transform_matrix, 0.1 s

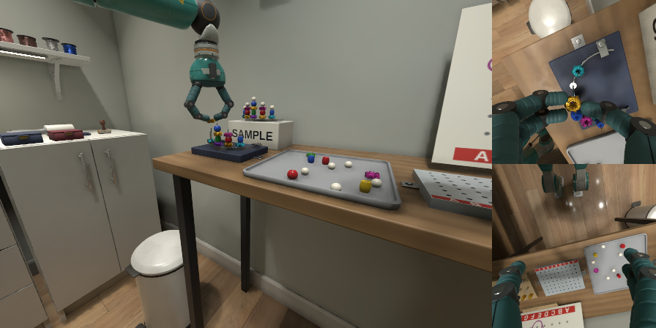R 370 41 1045, 0 0 -100, 0 100 0, 126, tips 0 -75 146, 12 74 147, -12 74 147. L 444 490 892, 1 0 -100, 97 -26 1, 14, tips 0 17 130, 12 -15 131, -12 -15 130. Base. Camera 157 66 920, 67 68 -28, 71 -70 0
right matrix: -1.000 0.002 0.000 0.370 0.002 1.000 0.001 0.041 0.000 0.001 -1.000 1.045; gripper: 0.126; thumb: 0.000 -0.075 0.146; index: 0.012 0.074 0.147; middle: -0.012 0.074 0.147
left matrix: 0.260 0.965 0.014 0.444 0.966 -0.260 -0.001 0.490 0.002 0.014 -1.000 0.892; gripper: 0.014; thumb: 0.000 0.017 0.130; index: 0.012 -0.015 0.131; middle: -0.012 -0.015 0.130
base: 0.000 0.000 0.000

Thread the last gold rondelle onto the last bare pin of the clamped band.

left matrix: 0.261 0.965 0.015 0.444 0.965 -0.261 -0.002 0.490 0.002 0.015 -1.000 0.879; gripper: 0.011; thumb: 0.000 0.015 0.129; index: 0.012 -0.014 0.130; middle: -0.012 -0.014 0.130
